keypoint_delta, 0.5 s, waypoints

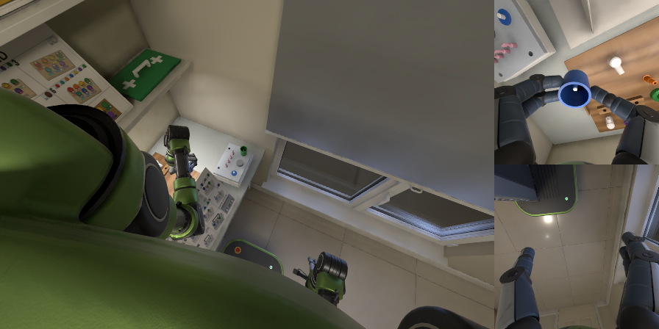R 251 922 -47, 5 99 10, 42 -11 90, 126, tips 0 -75 146, 12 74 147, -12 74 147. L -294 841 423, 17 99 1, -82 15 -54, 34, tips 0 25 129, 12 -25 130, -12 -26 131. Base. Head 25 62. Camera 1040, 0 88 47, 100 0 0

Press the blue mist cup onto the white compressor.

R500500500500500500500500500i500500500m500500500 L669486557478497512466510458t500496499i500502499m500504499 E500500
